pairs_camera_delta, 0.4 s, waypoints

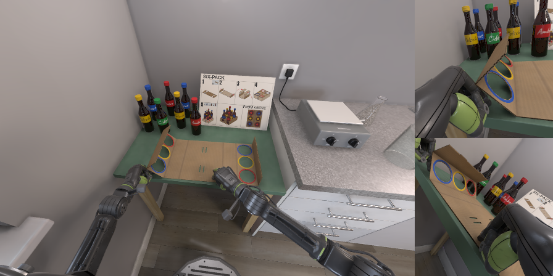R 32 184 689, -34 26 90, -49 -87 6, 0, tips 21 44 80, 17 51 125, 6 43 75, -10 40 66, -22 39 60. L -256 160 702, 38 18 91, 38 87 -33, 0, tips 21 -43 80, 18 -45 123, 6 -43 75, -10 -40 66, -22 -39 60. Base. Head 6 45. Camera 627, 0 -71 -70

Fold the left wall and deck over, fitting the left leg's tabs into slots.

R: position x=+1 y=+11 z=+9 rotation rx=-1.1 ry=+0.9 rz=-0.4 thumb thumb_x=+1 thumb_y=+0 thumb_z=+0 index index_x=+0 index_y=+0 index_z=-1 middle middle_x=+0 middle_y=+0 middle_z=+1 ring ring_x=+0 ring_y=+0 ring_z=+0 little little_x=+0 little_y=+0 little_z=+0 | L: position x=+32 y=+6 z=+2 rotation rx=+1.8 ry=+1.1 rz=+0.8 thumb thumb_x=+0 thumb_y=-1 thumb_z=+0 index index_x=+0 index_y=-2 index_z=+0 middle middle_x=+0 middle_y=+0 middle_z=+0 ring ring_x=+0 ring_y=+1 ring_z=+0 little little_x=+0 little_y=+0 little_z=+0 | base forward=+0 left=+0 turn_left=+0.0
